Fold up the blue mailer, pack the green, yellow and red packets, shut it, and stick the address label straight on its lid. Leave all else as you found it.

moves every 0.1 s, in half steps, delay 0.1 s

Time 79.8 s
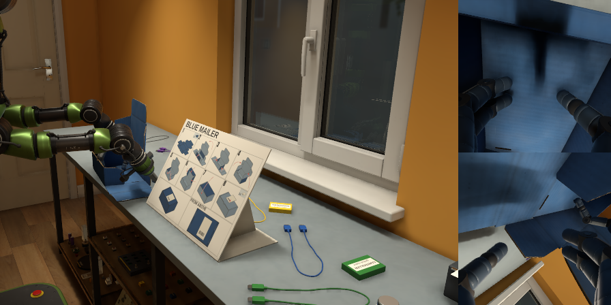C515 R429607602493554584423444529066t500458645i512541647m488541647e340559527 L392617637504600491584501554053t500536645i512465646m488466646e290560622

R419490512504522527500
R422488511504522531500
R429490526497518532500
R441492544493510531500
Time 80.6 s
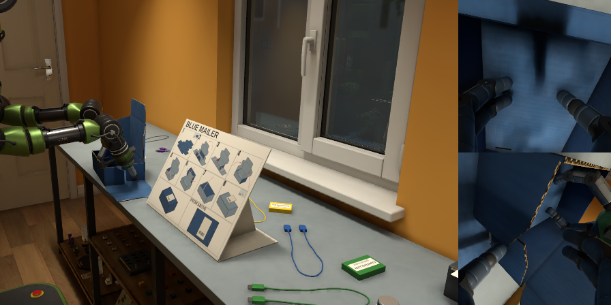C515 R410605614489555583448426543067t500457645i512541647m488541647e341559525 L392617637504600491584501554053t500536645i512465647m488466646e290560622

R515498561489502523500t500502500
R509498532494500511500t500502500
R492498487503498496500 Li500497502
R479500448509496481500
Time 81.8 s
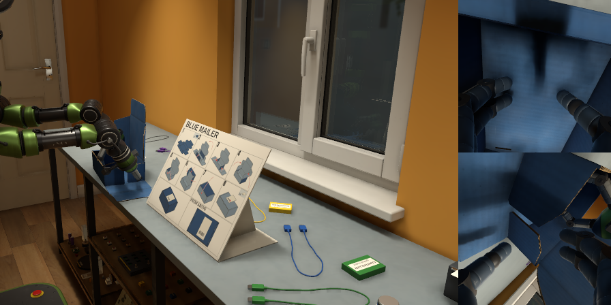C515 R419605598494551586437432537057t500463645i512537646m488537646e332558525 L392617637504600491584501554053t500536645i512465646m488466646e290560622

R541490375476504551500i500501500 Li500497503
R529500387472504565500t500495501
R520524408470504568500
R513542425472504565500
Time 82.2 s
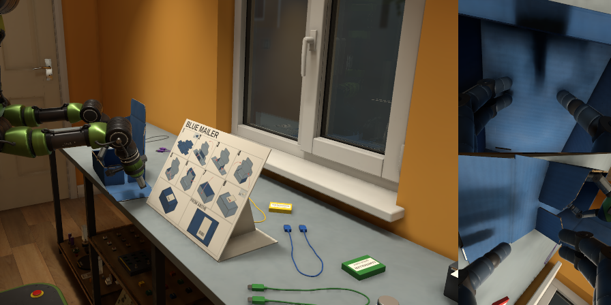C515 R425605577480558579460422548059t500461645i512537646m488537646e344560531 L392617637504600491584501554053t500536645i512465646m488466646e290560622

R507540451479502545500
R502526474
hold
hold
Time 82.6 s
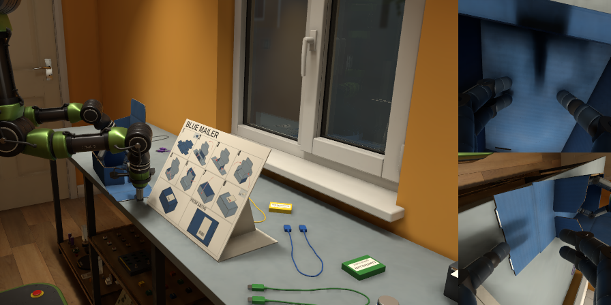C515 R426610571470560574476420554059t500461646i512537646m488538646e353560532 L392617637504600491584502554053t500536645i512465646m488466646e290560622

R498500500498500502500
R500500500
hold
R500502502
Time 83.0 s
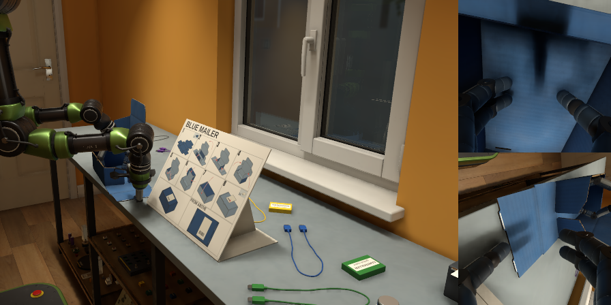C515 R426610571469560574477420555059t500461646i512537646m488538646e353560532 L392617637504600491584501554053t500536645i512465646m488466646e290560622

R500506502500498500500
R497512506
R497510510
R494508513500498500500
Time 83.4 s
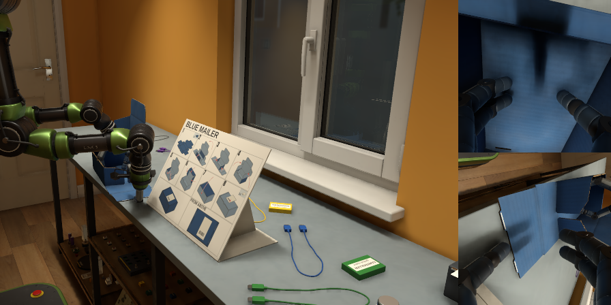C515 R426611571469560573476420555058t500462645i512537646m488538646e353560532 L392617637504600491584501554053t500536645i512465647m488466646e290560622

R491504517
R489502519t500498500
R492494515
R495488509t500497500
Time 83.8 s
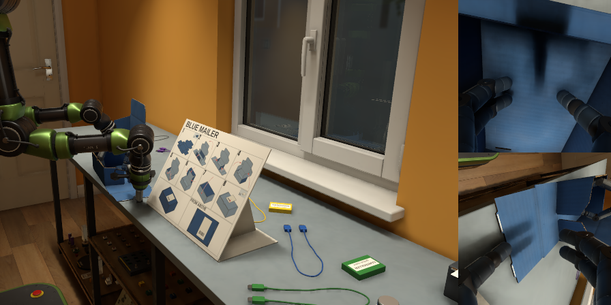C515 R425611573468560573476420555058t500462645i512537646m488538646e353560532 L392617637504600491584501554053t500536645i512465646m488466646e290560622

R497482508
R497478506
R497476506
R495474507
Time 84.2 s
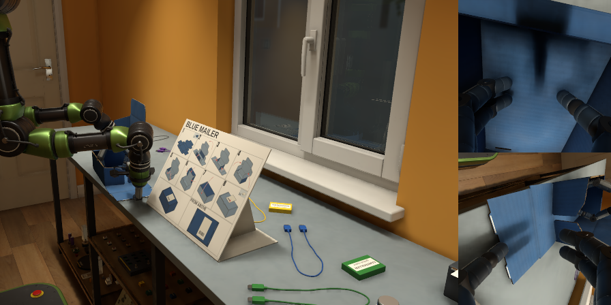C515 R424608574468561573476420555062t500458645i512537646m488538646e352560532 L392617637504600491584502554053t500536645i512465646m488466646e290560622

R495474507t500503500
R495474509
R494474511t500505500
R492474515t500506500 Li500496502
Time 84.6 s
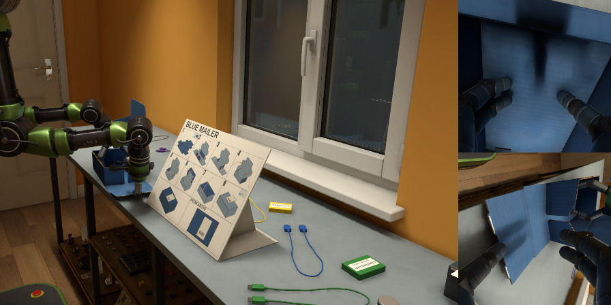C515 R424604575468561573475421556063t500457645i512537646m488538646e352560532 L392617637504600491584501554053t500536645i512465646m488466646e290560622

R491474517
R489474521t500507500
R489476523t500508500
R487478522 Lt500500501
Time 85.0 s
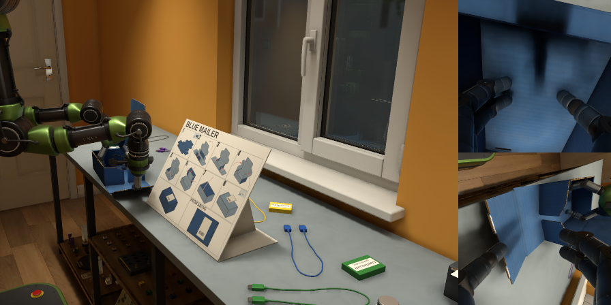C515 R423600577469561573475421556061t500459645i512537646m488538646e352560532 L392617637504600491584501554053t500536645i512465646m488466646e290560622

R489486519t500507500
R494496511t500506501
R506518489t500504501 Lt500501500
R517542468t500501501 Lt500501500i500497503
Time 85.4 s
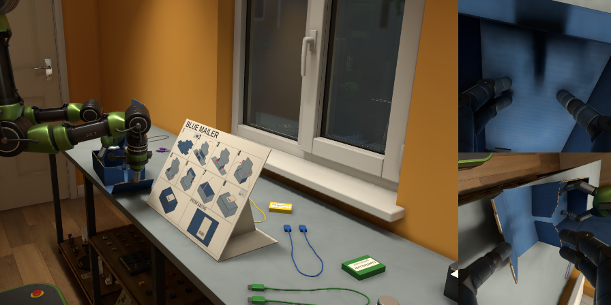C515 R422598578468561573475421556055t500466645i512537646m488538646e352560532 L392617637504600492584501554053t500535646i512465646m488466646e289560622

R520566459t500499501
R520576462t500498500
R512560475t500498500
R506536487t500497499
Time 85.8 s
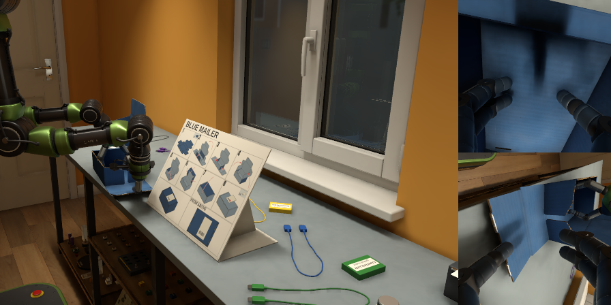C515 R425607573468560573476420555056t500465646i512537646m488538646e353560532 L392617637504600491584501554053t500536645i512465646m488466646e289560622

hold
Rt500498499
hold
Rt500499500
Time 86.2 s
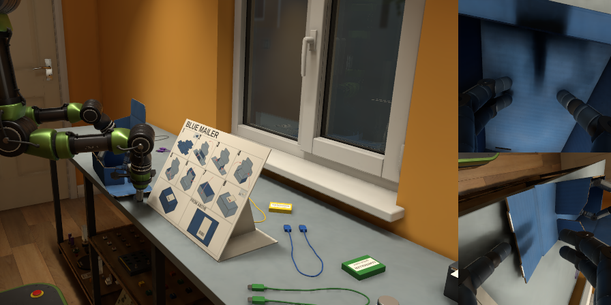C515 R426610571468560573476420555059t500462645i512537646m488538646e354560532 L392617637504600491584501554053t500536645i512465647m488466646e289560622

R499500504
R493502523 Lt500501500
R487496545
R484464552506498503500
R482426550511498506500
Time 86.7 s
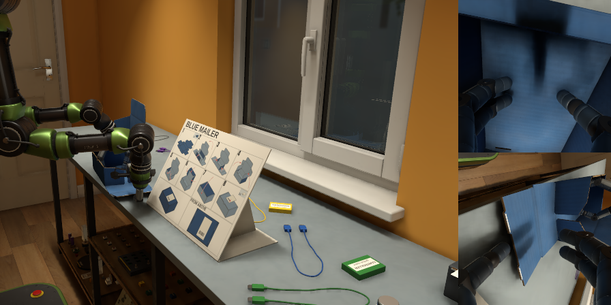C515 R425610575468560573476420555059t500461645i512537646m488538646e353560532 L392617637504600491584501554053t500536645i512465647m488466646e289560622

R476390553523496509500
R468374564532496515500i500498500m500497500
R458380581543494521500t500508500i500494500m500495500
R451400596551494524500t500518497i500487498m500488498
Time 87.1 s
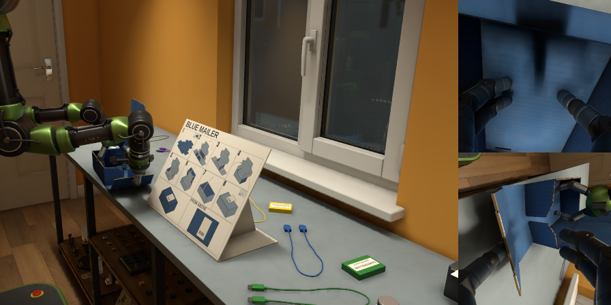C515 R421594584464550579479413545059t500460645i512537646m488537646e353560532 L392617637504600491584501554053t500536645i512465647m488466646e289560622

R445436609559494527500t500517497i500489498
R446476607560494529500t500511498i500492499m500492499
R471538571556494529500t500496502i500503501m500502501
R500592530543496523500t500493503i500504502m500503502
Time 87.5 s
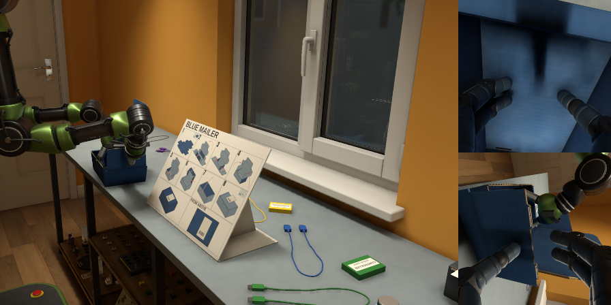C515 R413584600456519588491402517032t500476643i512525645m488526645e353560532 L392617637504600491584501554054t500536645i512465647m488466646e289560622

R517618509513504506500t500490504
R515612508481512489500t500490503i500502501m500502501
R504576517455512475500i500501500
R495540519440508467500t500495500 Li500496502
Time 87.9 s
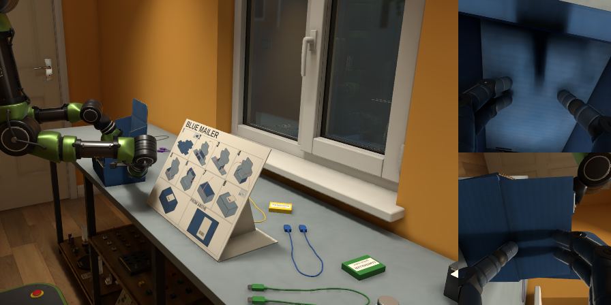C515 R414599603457511590495401510047t500467647i512531647m488530647e355560533 L392617637504600491584501554054t500536645i512465647m488466646e289560622

R490516525431502463500t500501499 Lt500499500
R488508529425500461500t500505499i500496500m500498500 Lt500499500
R488508527419500458500i500495500m500497500
R491510523418500455500t500506499i500495500m500496500
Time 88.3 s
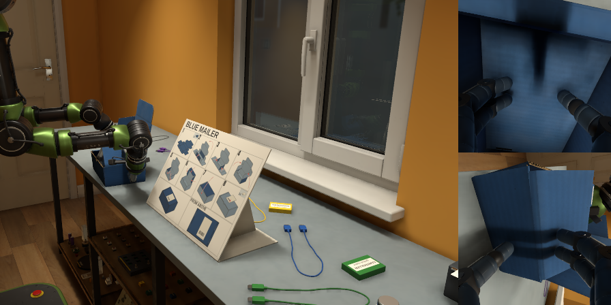C515 R413604606464553577476415547046t500468646i512533647m488531646e352560532 L392617637504600491584501554054t500536645i512465646m488466646e289560622

R493514519420502456500i500495500m500501500
R493518517423502458500t500504499i500498500m500498500
R494526513427502461500t500505499i500497500m500497500
R498530512433500464500t500505499i500496499m500495499
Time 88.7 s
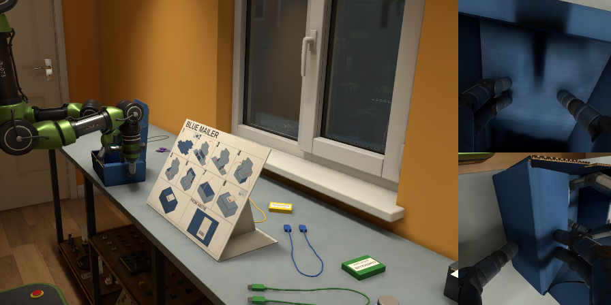C515 R412607608478582552462443573041t500472645i512530647m488530646e354560536 L392617637504600491584501554054t500536645i512465646m488466646e289560622

R503534509443498473500t500504499m500495499
R507534509450496484500
R509530509440498481500t500503500i500496500m500495500
R512520512429500471500t500503500i500496500m500495500
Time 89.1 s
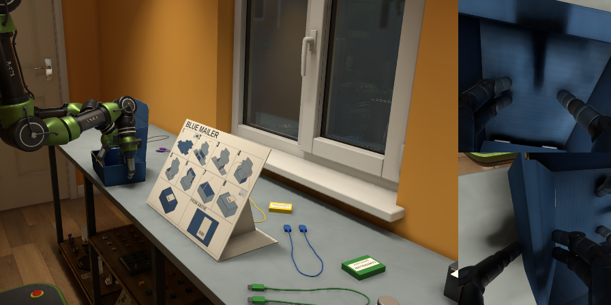C515 R412612609489596525455473585034t500477644i512528646m488527646e358559543 L392617637504600491584501554054t500536645i512465646m488466646e289560622

R508510511441500473500t500504500i500495500m500494500 Li500497503
R505502509462500480500t500505499i500494499m500494499
R502500500t500506499i500494499m500493499
R503502496t500507498i500494499m500493499
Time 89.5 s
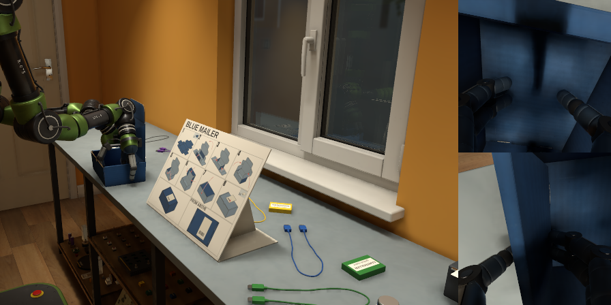C515 R413614610502600496454504589025t500481644i512523646m488523646e362556553 L392617637504600491584501554053t500536645i512465646m488466646e289560622

Rt500507498i500494499m500492499
R503500496t500507497i500492498m500491498
R503500496t500508497i500491498m500490497
R503500494t500509497i500491498m500489497
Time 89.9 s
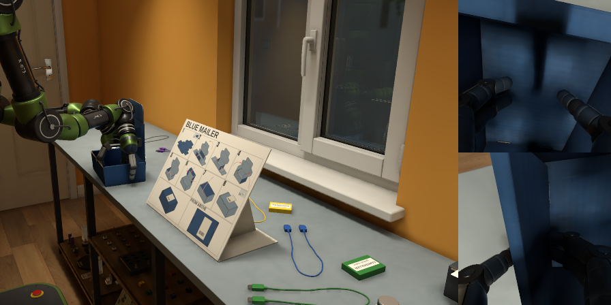C515 R414614609503600495454506588022t500483644i512522646m488522646e362556553 L392617637504600491584501554053t500536645i512465646m488466646e289560622

Rt500509497i500490498m500488497 Lt500500501i500496503
Rt500510496i500489497
R503500494t500510496i500488497m500487496
R505500493t500511496m500486496
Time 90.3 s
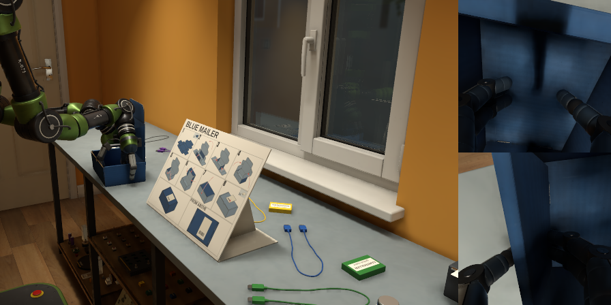C515 R414614609503600495454506588021t500484643i512522646m488522646e362556553 L392617637504600491584501554053t500535646i512465647m488466646e289560622

Ri500487496m500485495
Rt500512495i500486496
R505500493t500512495i500485495m500484495 L494520499t500500499
R505500491t500513495m500483495
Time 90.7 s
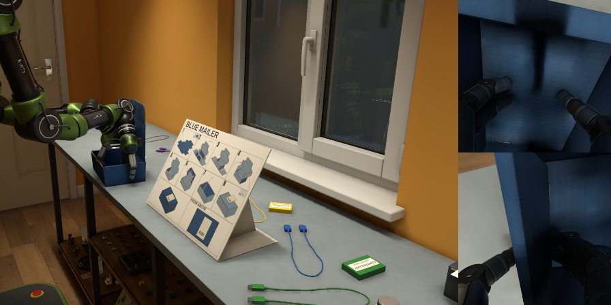C515 R414614609503600495454505588018t500485643i512521646m488521646e362557552 L392617637505599491584501554053t500536646i512465647m488466646e289560622

Rt500514494i500484495m500483495 Li500496502
Rt500514493i500485495m500483494
R503498494t500515493i500485495m500484494
R503498494t500515493m500487495
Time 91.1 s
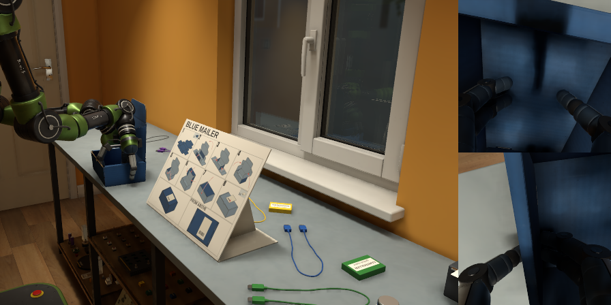C515 R414614608503600495454506589005t500490642i512512644m488512644e361557552 L392617637504600491584501554053t500535645i512465647m488466646e290560622

Rt500516493i500490497m500488496
Ri500489496m500487495
Rt500516492i500487495m500485494
Rt500518491i500485494m500483493
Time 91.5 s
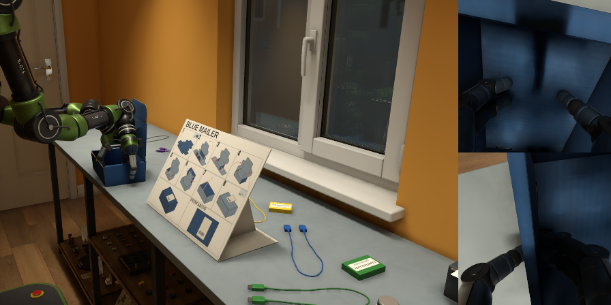C515 R414614608503600495454506588004t500491642i512512644m488512645e361557552 L392617637504599491584501554053t500535645i512465647m488466646e290560622

Rt500518490
hold
Rt500520489i500483493m500481492
hold
Rt500521488i500482492m500480491
hold
Rt500523487i500481492m500479490 L494512499
L494476499
Rt500524486i500480491m500478489 L490434501i500495502
L484396502497498495500
Rt500525484i500479490m500477488 L478380501489494494500t500505500i500497498m500496500
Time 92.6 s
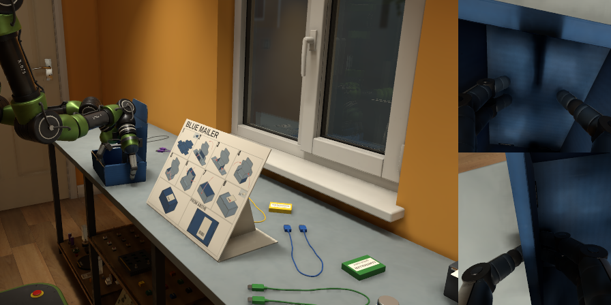C515 R415614608503600495454506589003t500491643i512512645m488512645e361557552 L391607638506599490584501555055t500535645i512461649m488466646e288560622

L471400492471488492500t500510500i500494498m500490500
L469428479451480489500
L472454470435476486500
L475470462428472483500
